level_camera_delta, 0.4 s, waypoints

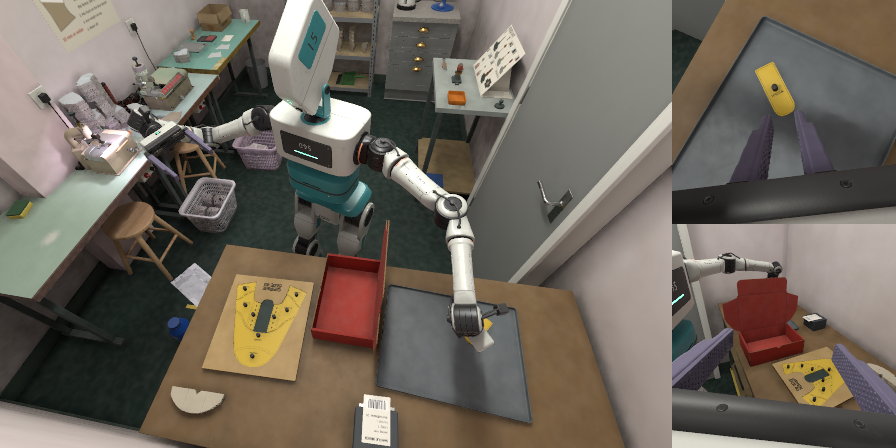R -477 650 770, 78 23 -58, -61 10 -79, 128. L 402 935 316, 42 89 19, 40 0 -92, 28. Base. Camera 1078, -1 79 62, 100 2 0

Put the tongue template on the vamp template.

R500500500 L571605549499473500500 B500500500
